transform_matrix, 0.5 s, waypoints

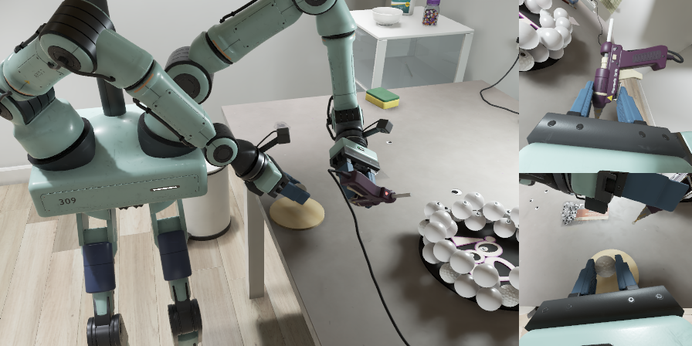R 151 367 57, -9 75 -66, 99 11 0, 35. L 245 465 93, 93 -23 -29, -6 -86 50, 43. Camera 953 92 635, -82 20 -53, 23 97 0
right matrix: -0.073 0.994 -0.087 0.151 0.651 0.114 0.750 0.367 0.755 -0.002 -0.655 0.057; gripper: 0.035
left matrix: 0.361 -0.057 0.931 0.245 0.451 -0.863 -0.227 0.465 0.816 0.502 -0.286 0.093; gripper: 0.043

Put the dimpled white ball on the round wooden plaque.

right matrix: -0.053 0.997 -0.054 0.157 0.654 0.076 0.753 0.366 0.755 0.005 -0.656 0.042; gripper: 0.029
left matrix: 0.359 -0.058 0.931 0.245 0.452 -0.863 -0.228 0.465 0.817 0.502 -0.284 0.093; gripper: 0.033
